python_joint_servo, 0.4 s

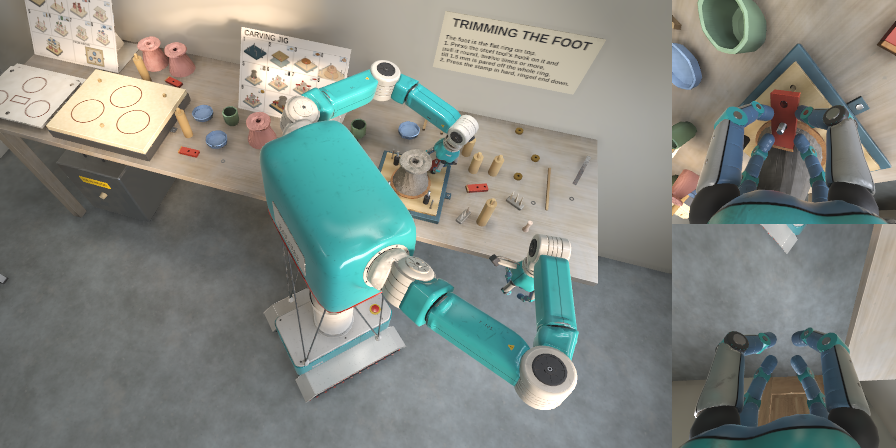R joints 63 94 -56 127 99 -85 53, 350 -373 189, 0 0 -100, 100 -7 0, 27, tips 0 -20 123, 21 0 123, 0 20 123, -20 0 123. L joints 82 31 -78 84 -99 97 25, 479 133 89, -2 26 -96, 72 -67 -20, 37, tips 0 25 123, 24 0 123, 0 -25 123, -25 0 122. Torso joints 401. Base. Camera -276 -544 1256, 24 46 -86, 88 -47 0
right.servo_j([1.097, 1.637, -0.982, 2.222, 1.725, -1.480, 0.933])
right.gripper.move(0.027)
right.move_thumb(0.000, -0.020, 0.123)
right.move_index(0.021, 0.000, 0.123)
right.move_middle(0.000, 0.020, 0.123)
right.move_ring(-0.020, 0.000, 0.123)
left.servo_j([1.426, 0.536, -1.364, 1.463, -1.736, 1.689, 0.443])
left.gripper.move(0.037)
left.move_thumb(0.000, 0.025, 0.123)
left.move_index(0.024, 0.000, 0.123)
left.move_middle(0.000, -0.025, 0.123)
left.move_ring(-0.025, 0.000, 0.122)
torso.move(0.401)
base.move(0.000, 0.000, 0.000)

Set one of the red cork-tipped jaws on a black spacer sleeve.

right.servo_j([1.098, 1.637, -0.982, 2.221, 1.726, -1.482, 0.933])
right.move_index(0.020, 0.000, 0.123)
left.servo_j([1.426, 0.543, -1.361, 1.470, -1.736, 1.681, 0.443])
left.gripper.move(0.042)
left.move_thumb(0.000, 0.030, 0.123)
left.move_index(0.030, 0.000, 0.123)
left.move_middle(0.000, -0.030, 0.123)
left.move_ring(-0.030, 0.000, 0.123)
